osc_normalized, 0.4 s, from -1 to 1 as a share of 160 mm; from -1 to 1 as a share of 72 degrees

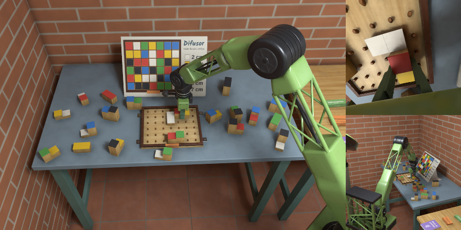R 881 55 25, 0 0 -100, 78 -63 0, 34. Base. Camera 219 709 1074, 49 -44 -75, -66 -75 1

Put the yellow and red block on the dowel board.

[0.000, -0.001, -0.027, 0.000, 0.000, 0.000, 1.00, 0.000, 0.000, 0.000]
